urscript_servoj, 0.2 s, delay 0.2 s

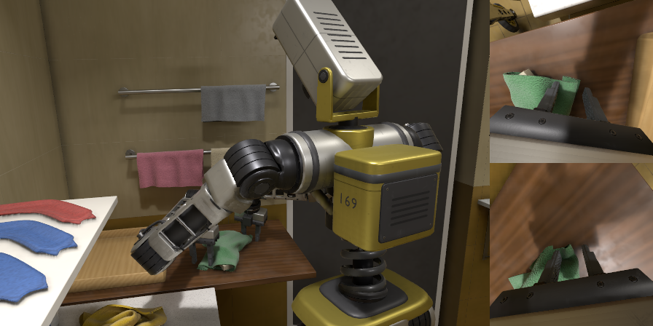R joints 53 -3 -61 54 31 -84 -86, 545 -6 18, 22 -8 -97, -71 -70 -10, 40. L joints 34 37 -45 96 49 -92 -3, 446 213 26, 6 -5 -100, 66 75 0, 45. Torso joints 486. Base. Camera -528 501 571, 89 -41 -23, -42 -91 -3
servoj([0.9282, -0.0455, -1.0589, 0.9413, 0.5388, -1.4602, -1.5087]) # right
rq_move(162) # right
servoj([0.5983, 0.6493, -0.7875, 1.6720, 0.8572, -1.6067, -0.0443]) # left
rq_move(150) # left
set_torso([0.486])
set_base([0.000, 0.000, 0.0000])

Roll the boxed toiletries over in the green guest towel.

servoj([0.9395, -0.0697, -1.0585, 0.8933, 0.5390, -1.4396, -1.5182]) # right
rq_move(231) # right
servoj([0.5934, 0.6431, -0.7911, 1.6781, 0.8577, -1.6127, -0.0340]) # left
rq_move(224) # left
